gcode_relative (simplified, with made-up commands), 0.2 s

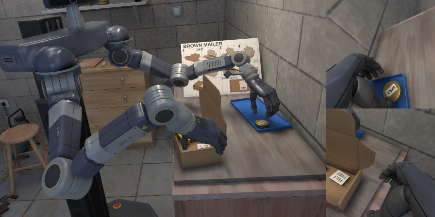R 504 -221 982, -19 39 -90, 91 41 -2, 72, tips 15 4 124, 21 91 125, 4 90 125, -12 91 122, -27 92 108. L 688 165 906, 10 -9 -99, -69 71 -14, 53, tips 15 -13 125, 21 -81 125, 4 -81 126, -13 -81 121, -28 -84 110. Base. Camera 616 -858 1390, -29 87 -41, 96 28 -9

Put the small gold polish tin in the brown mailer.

T1 G91 G1 X0.0 Y0.0 Z0.0 A0.0 B0.0 C0.0 S72.4
T2 G91 G1 X2.0 Y-0.1 Z-5.8 A2.2 B-0.5 C5.5 S62.9
